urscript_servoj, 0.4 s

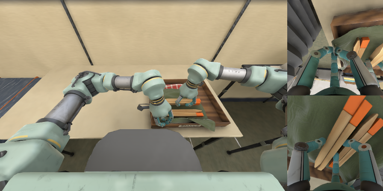R joints 91 50 -98 116 -124 99 36, 449 -239 52, 2 0 -100, -100 0 -2, 46, tips 0 -36 146, 23 17 145, -24 17 145. L joints 77 8 -80 117 -125 99 99, 310 -105 80, -17 -31 -93, 91 32 -27, 3, tips 0 5 148, 9 -8 148, -9 -8 149. Torso joints 281. Base. Head 0 50. Camera 103 -2 531, 64 0 -77, 0 -100 0
servoj([1.5923, 0.8716, -1.7185, 2.0159, -2.1659, 1.7225, 0.6239]) # right
rq_move(172) # right
set_thumb([0.000, -0.036, 0.146]) # right
set_index([0.023, 0.017, 0.145]) # right
set_middle([-0.024, 0.017, 0.145]) # right
servoj([1.3405, 0.1429, -1.4046, 2.0503, -2.1784, 1.7234, 1.7227]) # left
rq_move(250) # left
set_thumb([0.000, 0.005, 0.148]) # left
set_index([0.009, -0.008, 0.148]) # left
set_middle([-0.009, -0.008, 0.149]) # left
set_torso([0.281])
set_base([0.000, 0.000, 0.0000])
set_head([-0.0015, 0.8715])

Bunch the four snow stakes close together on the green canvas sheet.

servoj([1.5843, 0.9377, -1.7132, 2.1989, -2.2035, 1.7443, 0.7326]) # right
rq_move(198) # right
set_thumb([0.000, -0.025, 0.144]) # right
set_index([0.019, 0.011, 0.144]) # right
set_middle([-0.020, 0.012, 0.143]) # right
rq_move(255) # left
set_thumb([0.000, -0.005, 0.143]) # left
set_index([0.000, 0.000, 0.143]) # left
set_middle([0.002, 0.001, 0.142]) # left
set_base([0.000, 0.000, 0.0004])
